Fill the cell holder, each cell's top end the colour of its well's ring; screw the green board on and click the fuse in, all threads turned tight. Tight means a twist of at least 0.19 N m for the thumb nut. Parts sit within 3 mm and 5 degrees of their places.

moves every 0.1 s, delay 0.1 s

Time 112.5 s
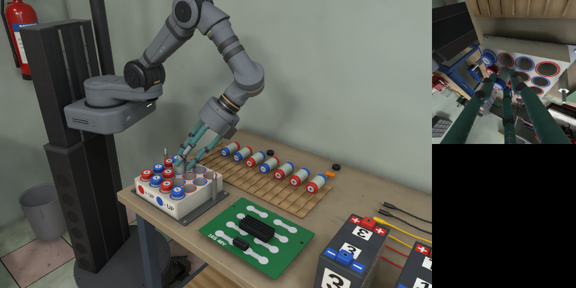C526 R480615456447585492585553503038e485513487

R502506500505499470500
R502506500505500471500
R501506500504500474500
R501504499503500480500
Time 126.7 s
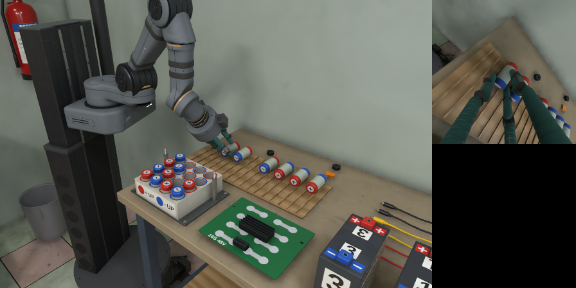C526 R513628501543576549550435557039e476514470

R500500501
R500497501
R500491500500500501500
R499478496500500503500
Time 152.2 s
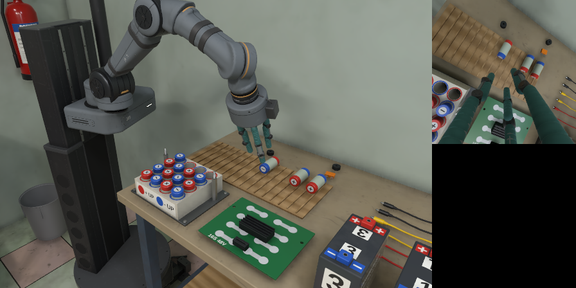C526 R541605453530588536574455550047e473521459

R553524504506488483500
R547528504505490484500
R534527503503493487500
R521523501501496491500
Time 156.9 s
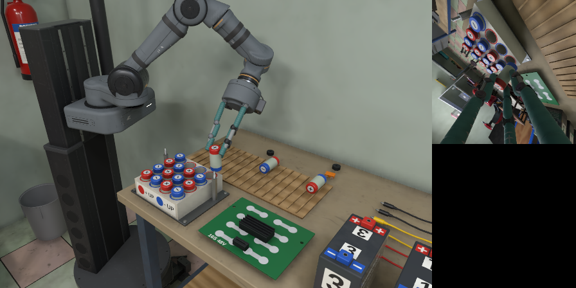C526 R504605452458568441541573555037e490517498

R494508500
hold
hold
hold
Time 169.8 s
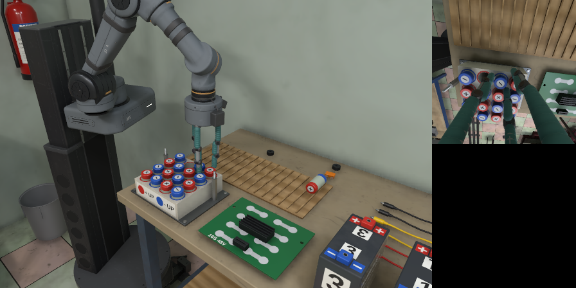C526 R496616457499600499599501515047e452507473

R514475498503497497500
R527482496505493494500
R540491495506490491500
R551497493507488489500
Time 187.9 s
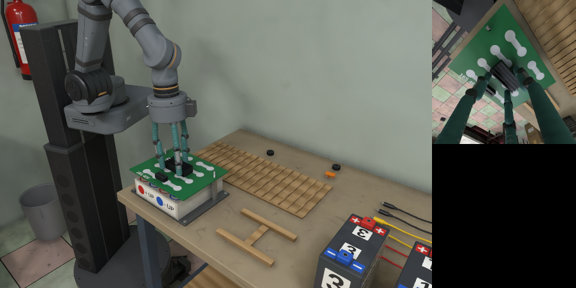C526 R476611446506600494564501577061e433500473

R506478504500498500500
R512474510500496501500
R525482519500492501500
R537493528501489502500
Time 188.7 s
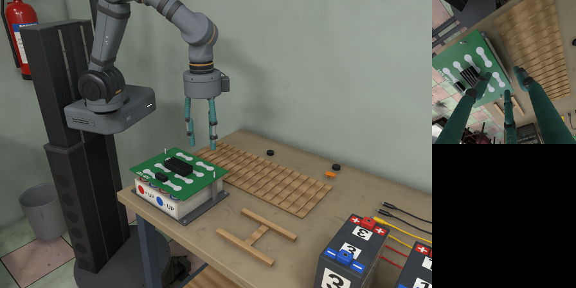C526 R502601466504600496539503592061e449501482

R549501537501485501500e540514512
R549503537501485501500
R549509538501484500500
R549516538501484500500
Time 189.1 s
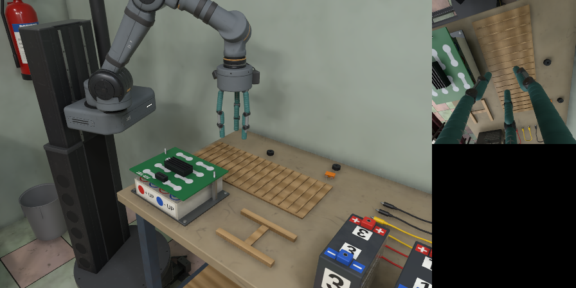C526 R524603483502600498516502599061e468507488

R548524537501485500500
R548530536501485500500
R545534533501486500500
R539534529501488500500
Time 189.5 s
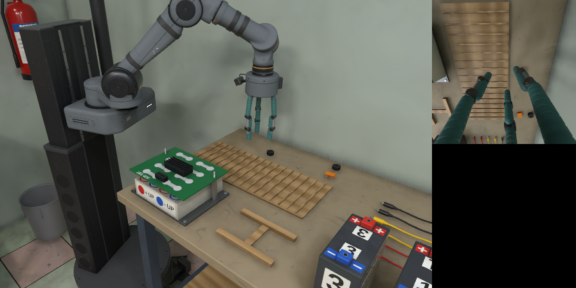C526 R544615499500600499494501600061e489520498

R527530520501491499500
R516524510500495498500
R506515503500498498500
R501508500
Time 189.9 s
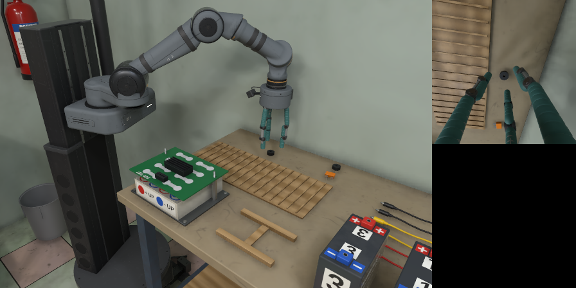C526 R552626505500600500484500599061e498529503

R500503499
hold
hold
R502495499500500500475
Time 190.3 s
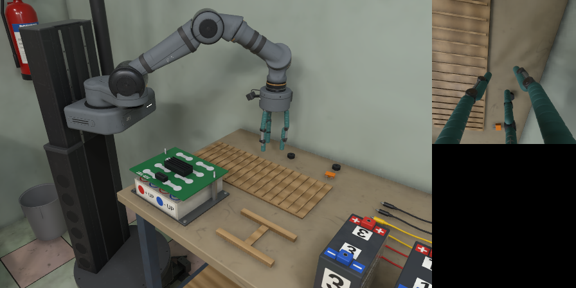C526 R552627505500600500485500599061e498529502

R507490497
R519492494
R530497490
R534503489
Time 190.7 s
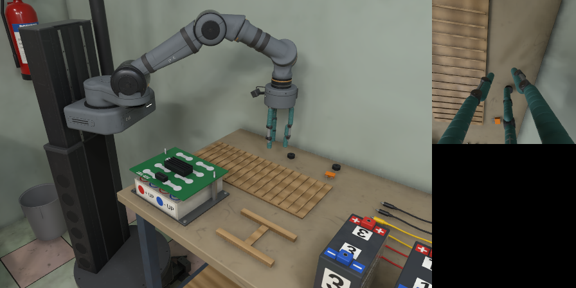C526 R560624503500600500485500599040e503533503

R532506489
R521507493
R510507497
hold
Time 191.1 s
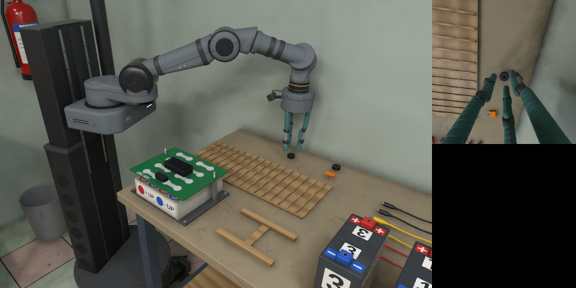C526 R569626500500600500485500599036e511543503

hold
R500500500
hold
hold
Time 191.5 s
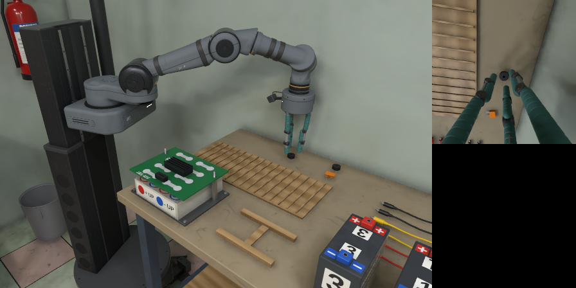C526 R569627499500600500485500599036e511543503

R501502500
R501505500
R501510500
R500514499
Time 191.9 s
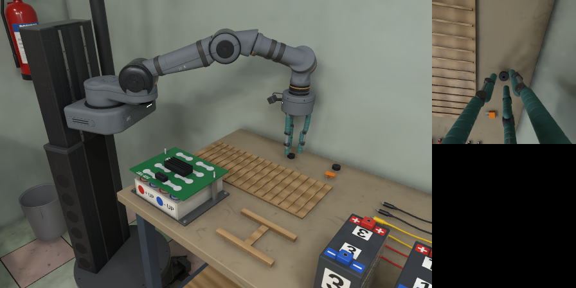C526 R569629499500600500485500599036e512544503

R500512499
R500507500
hold
R500501500
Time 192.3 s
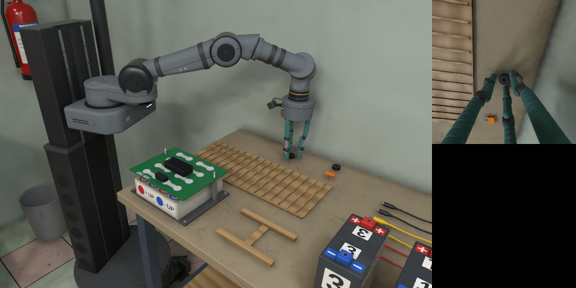C526 R569633499500600500485500599036e512545503

hold
hold
R500501500500500500478
hold
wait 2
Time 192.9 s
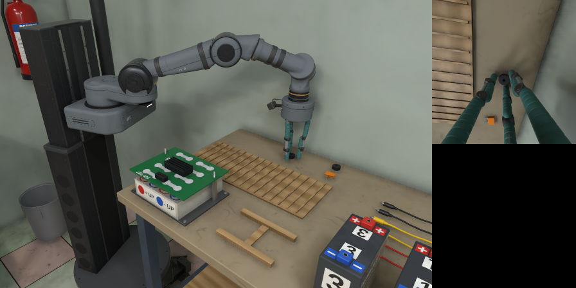C526 R569633499500600500485500599028e512546503

hold
hold
R499497500
R499492500
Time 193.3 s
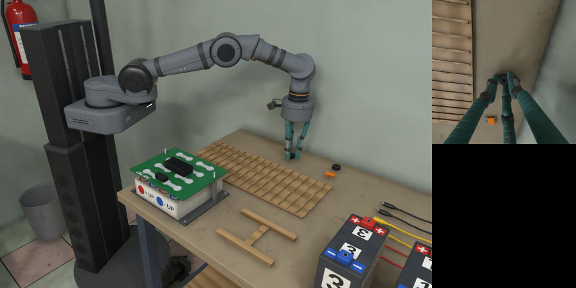C526 R569633499500600500485500599024e512545503

R495480499500498500500
R489468497500494500500
R477457494500487500500
R466452491500481501500
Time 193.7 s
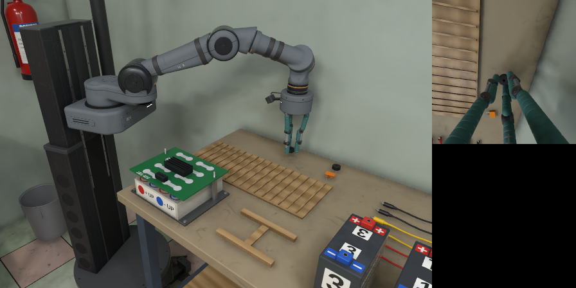C526 R566622498501600499478501598023e506534501

R456456489501477501500e459457485
R450466487501473501500e455461483
R448480486500472502500e455468485
R448491487500471502500
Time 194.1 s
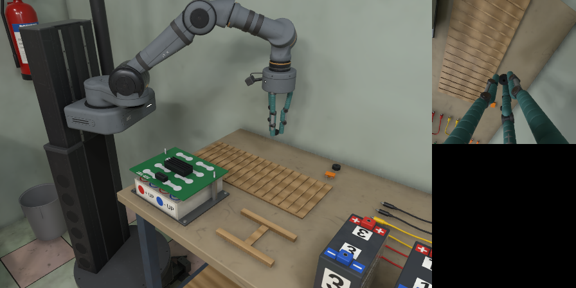C526 R547605493502600500445501583023e486516495

R448497487500471502500
R448499486500471501500
R448500486500472501500
R448500487500472502500
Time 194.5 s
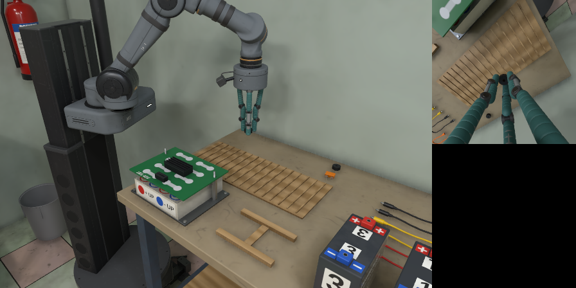C526 R525604487502600500415502552023e466507489

R448500487500471502500
R449501487500471501500
R449500486500472501500
R448500487500472501500
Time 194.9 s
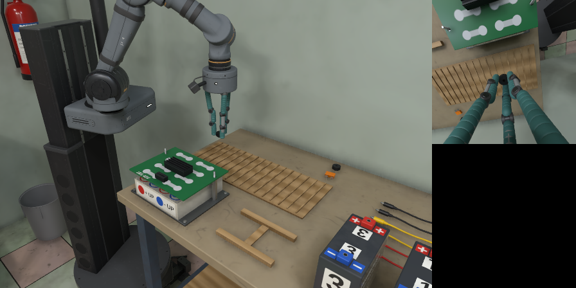C526 R502604481502600499401502511023e448500485

R449500487500472501500
R450500487500472502500
R452500487500473502500
R455501489500475501500
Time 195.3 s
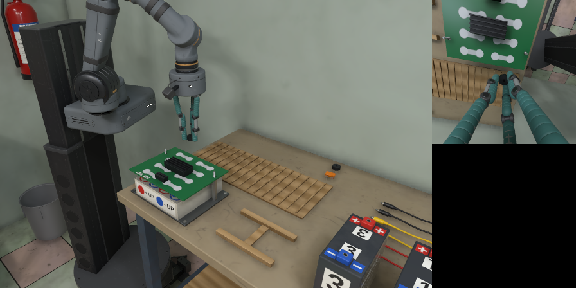C526 R480604476501600500405501469023e429497483

R465504492500480501500
R476507494500487501500
R489508496500493501500
R497506498
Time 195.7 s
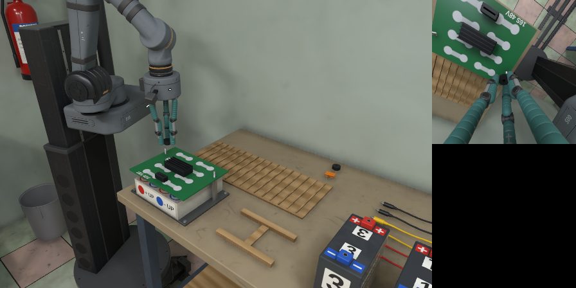C526 R466606472501600500416501446023e421496483

R499503500
R500501500500500500500
hold
hold
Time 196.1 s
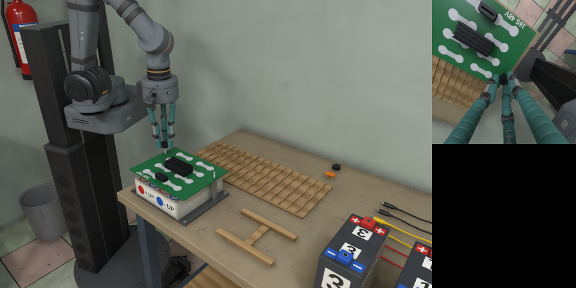C526 R466607472500600500417500445023e421496483

hold
R500501501499500499500
R500503501
R500503500
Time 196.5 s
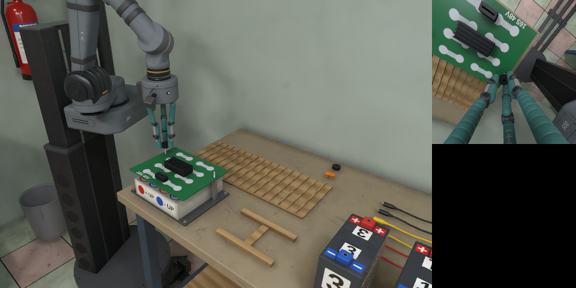C526 R466608472501600499417500445023e421496483

R500504500
R500506500
R500508500
R500508500
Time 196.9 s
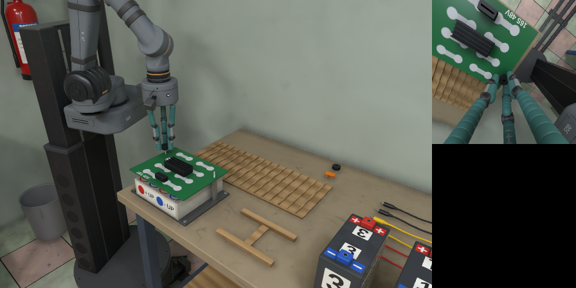C526 R466610472501600499417500445023e423497483

R500505500
R500503500
Re500503498
hold
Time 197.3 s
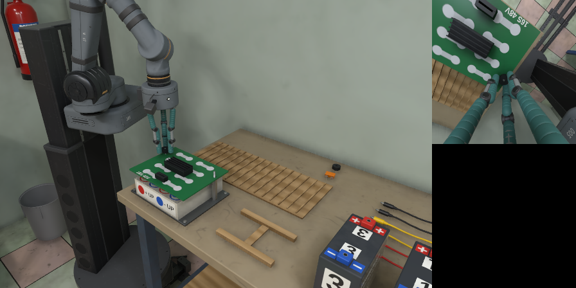C526 R466612472501600499417500445023e424497482

hold
hold
R500500500500502500500
R500499500501505500500
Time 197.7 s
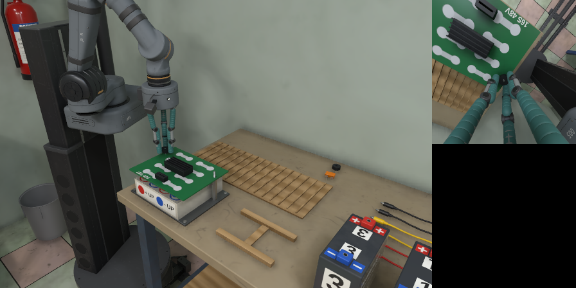C526 R466612472501600499416500446023e424497482

R500499500501509500500
R500499500501513500500
R500499500501524500500
R501499500500535500500
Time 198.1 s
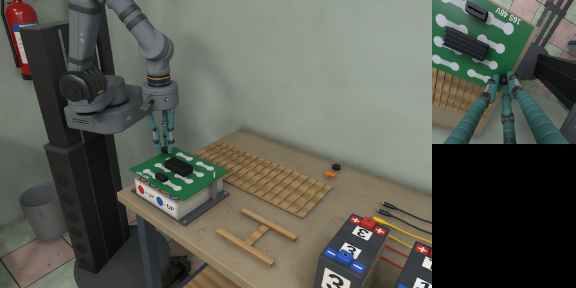C526 R466612472501600500406501466023e424497482

R501499500500545500500
R500499500501551500500
R500499500500554500500
R500499500500554500500
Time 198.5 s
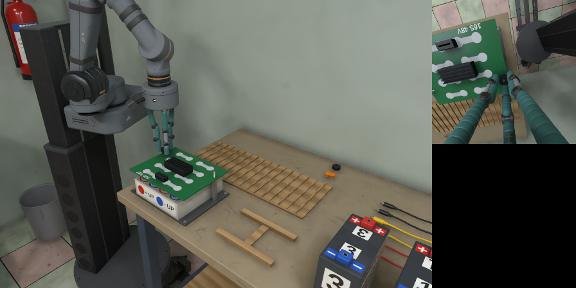C526 R466612472501600499408501538023e424497482

R500499500501555500500
R500499500500555500500
R500499500500555500500
R500499500501555500500
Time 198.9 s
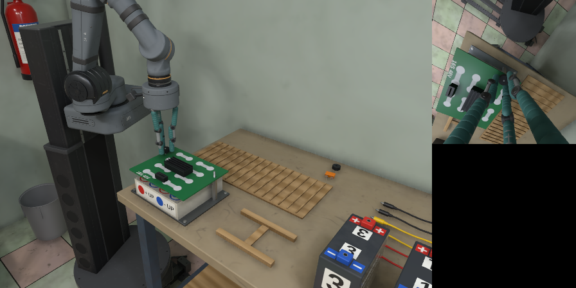C526 R466612472500600500465500594023e425497482

R500499500500555500500e497501499
R500499501500554500500
R500499501500554499500
R500499501500555499500
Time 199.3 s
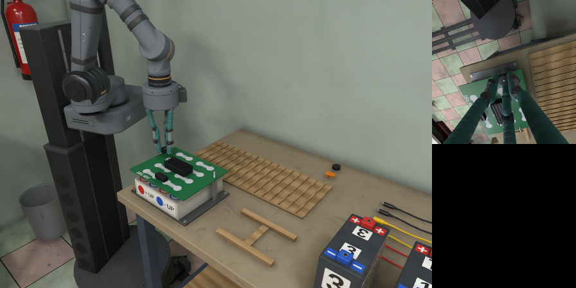C526 R466612472500600500545500589023e425497482

R500499501500555499500
R500499501500555500500e497501499
R500499501500555500500
R500499501500555499500
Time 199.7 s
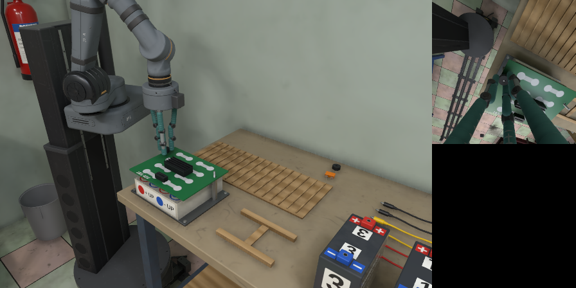C526 R466612472500600500596500527023e425497482

R500499501500554500500
R500499501500554500500
R500499501500555500500
R500499501500555500500e498501499
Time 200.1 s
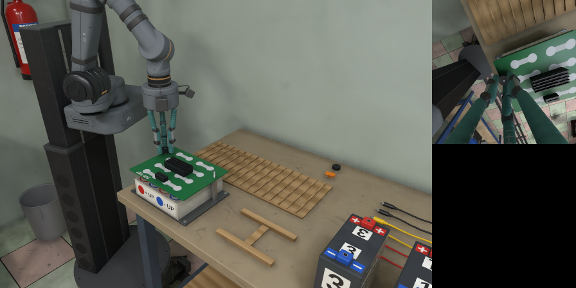C526 R466612472500600500585500448023e425497482

R500499501500555500500
R500499501500554500500
R501499501500548500500
R501499501500539500500
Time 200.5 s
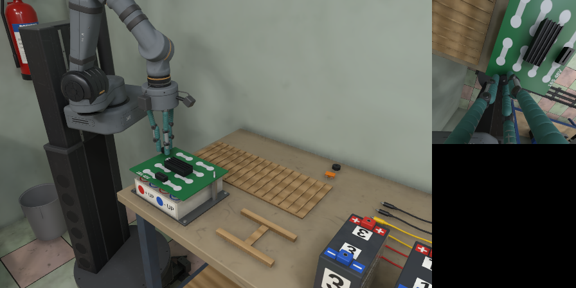C526 R466612472501600500523500403023e424497482

R501499501500527500500
R501499501500516500500
R500499500500507500500
hold
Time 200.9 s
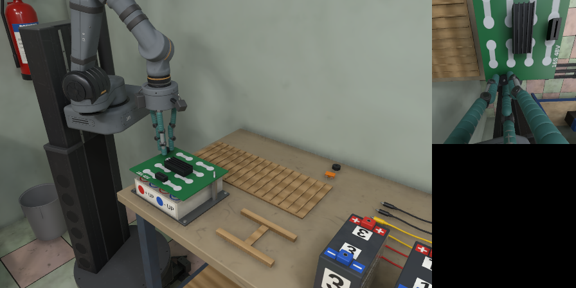C526 R466612472501600500496500400023e425497482

hold
R501499501500498500510
R501499501500496500500
R501499501500491500500
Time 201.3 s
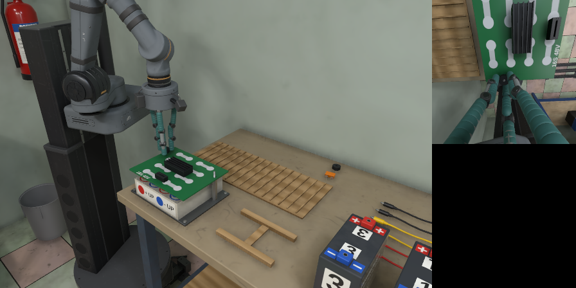C526 R466612472501600500498500400027e425497482

R500499500500486500500
R499500500500476500500
R499500500500465500500
R500500500500454500500
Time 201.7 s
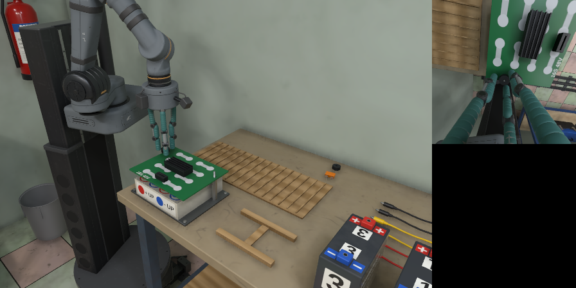C526 R466612472501600500533500406033e424497482

R500500500500446500500
R500500500500443500500
R500500500500443500500
R500500499500443500500
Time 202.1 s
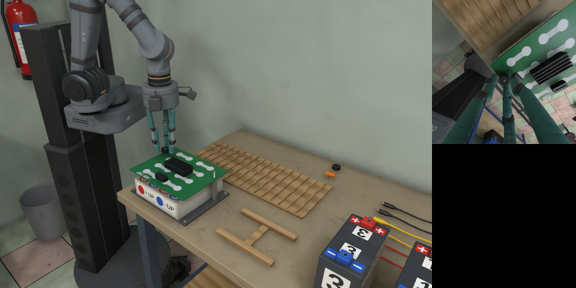C526 R466612472500600500592499461033e424497482

R500500499500443500500
R500500500500443500500
R500500500500443500500
R500500500500443500500
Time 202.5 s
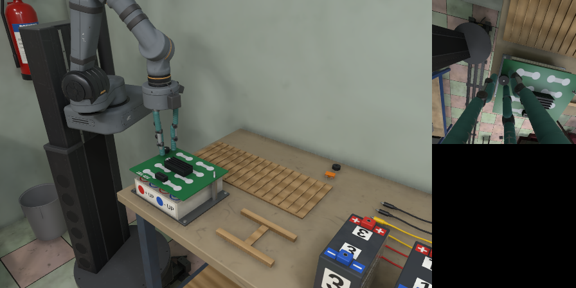C526 R466612472501600500590500545033e424497482

R500500500500442500500
R500500500500443500500
R500500500500443500500
R500500500500443500500
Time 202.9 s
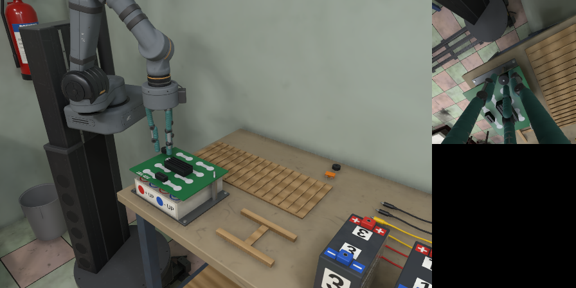C526 R466612472501600500524500597033e424497482

R500500500500443500500
R500500500500443501500
R500500500500443501500
R500500500500443500500
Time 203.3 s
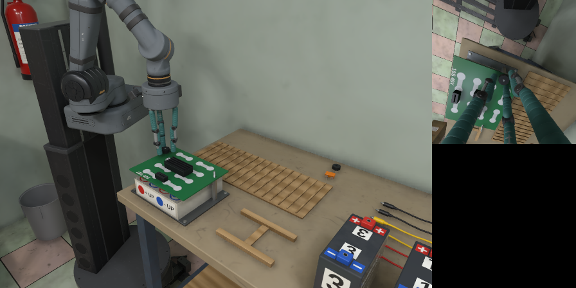C526 R466612472500600500442500581033e424497482

R500500500500443500500
R500500500500442500500
R500500500500442500500
R500500500500443500500
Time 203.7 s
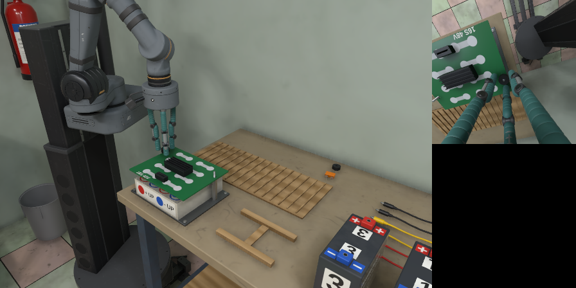C526 R466612472500600500400500508033e424497482

R500500500500445500500
R500500500500452500500
R500500500500460500500
R500500500500473500500
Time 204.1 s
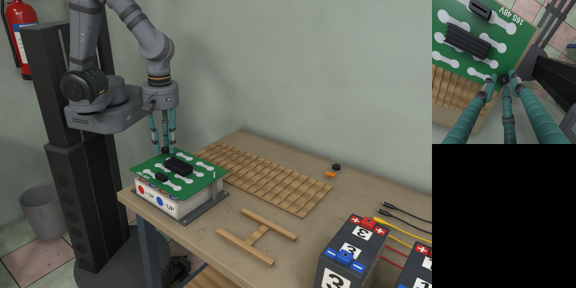C526 R466612472500600500420500440033e424497482

R500500500500484500500
R500500500500493500500
hold
hold
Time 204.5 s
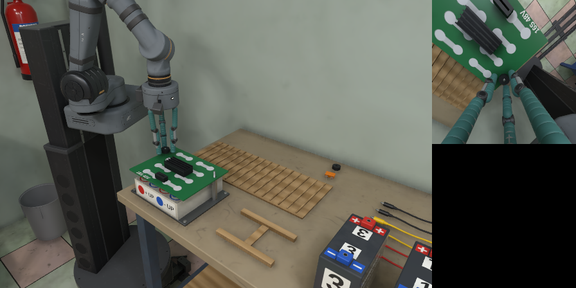C526 R466612472500600500430500429033e424497482

R500500500500502500481
R500500500500505500500e497503499
R500500500500509500500
R499500500500514500500
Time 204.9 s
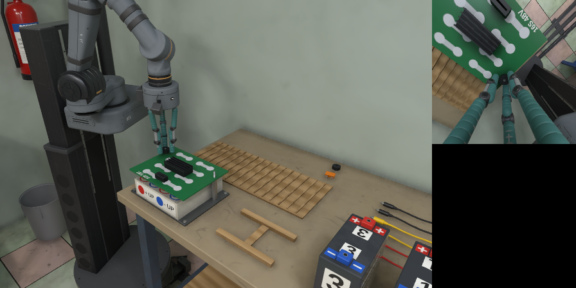C526 R466612472500600500425500434024e424498481

R500500500500524500500
R500500500500535500500
R500500500500546500500
R500500501500553500500
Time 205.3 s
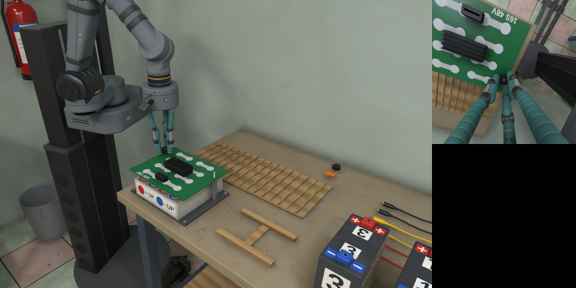C526 R466612472500600500402500479023e424498481

R500500501500557500500
R500500501500558500500
R500500501500558500500
R500500501500557500500
